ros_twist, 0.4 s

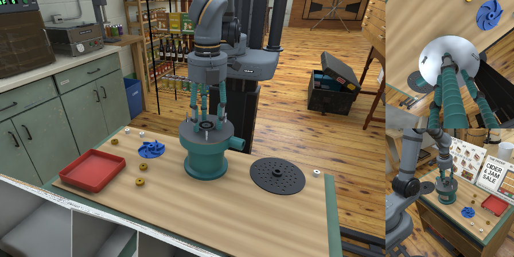R 522 59 990, 0 0 -100, 0 -100 0, 61. Base. Camera 1078 255 1334, -78 -34 -52, -38 92 -2

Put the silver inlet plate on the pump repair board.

twist: {linear: {x: 0.001, y: -0.002, z: 0.000}, angular: {x: 0.00, y: 0.00, z: 0.00}}
gripper: {position: 0.043}
cmd_vel: {linear: {x: 0.000, y: 0.000}, angular: {z: 0.000}}
